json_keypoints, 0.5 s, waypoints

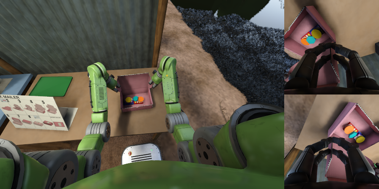R 555 -161 192, 22 18 -96, -60 80 1, 0, tips 18 -3 146, 18 6 146, -18 4 145, -18 -9 146. L 559 125 190, 23 -17 -96, 61 79 0, 0, tips 18 4 146, 18 -6 146, -18 -3 145, -18 10 146. Base. Camera 100 -9 813, 52 -7 -85, -14 -99 0
{"right": {"points": [528.7, -182.4, 307.2, 561.5, -168.9, 192.1, 549.4, -152.9, 192.3], "thumb": [18.5, -3.4, 145.8], "index": [18.4, 6.0, 146.0], "middle": [-18.4, 3.8, 144.9], "ring": [-18.4, -8.9, 145.7]}, "left": {"points": [531.5, 145.8, 305.0, 564.6, 132.9, 189.9, 552.4, 117.1, 189.9], "thumb": [17.8, 3.8, 146.0], "index": [18.4, -5.5, 146.5], "middle": [-18.4, -2.7, 145.2], "ring": [-18.4, 10.2, 146.0]}, "base": [0.0, 0.0, 0.000]}

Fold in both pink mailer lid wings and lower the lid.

{"right": {"points": [524.0, -159.5, 305.8, 558.0, -151.4, 190.6, 548.5, -133.8, 190.8], "thumb": [18.5, 20.6, 130.5], "index": [18.4, -27.7, 122.4], "middle": [-18.4, -27.0, 123.5], "ring": [-18.4, 24.9, 124.0]}, "left": {"points": [527.6, 123.6, 303.6, 561.5, 115.2, 188.3, 551.8, 97.7, 188.5], "thumb": [18.0, -20.2, 130.6], "index": [18.4, 30.1, 121.7], "middle": [-18.4, 28.8, 122.8], "ring": [-18.4, -24.2, 124.2]}, "base": [0.1, 0.2, 0.000]}
